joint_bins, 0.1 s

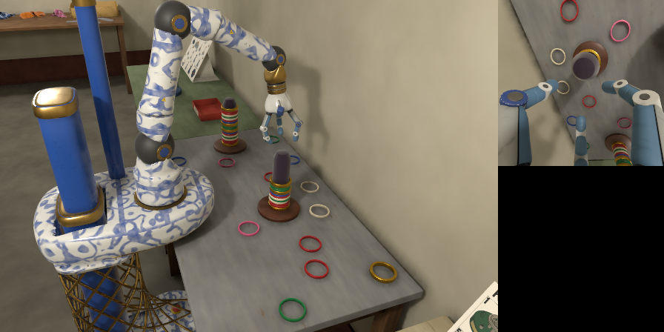R joints -23 9 -13 111 -9 56 -118, 468 35 267, 11 -14 -98, -66 73 -18, 74, tips 0 -47 147, 38 22 145, -38 22 145. Torso joints 557. Base. Camera -9 -991 837, 29 80 -52, 95 -33 2

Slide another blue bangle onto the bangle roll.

126 137 132 122 129 124 130 97 128 132 125 125 126 124 131 126 124 128 128 128 128
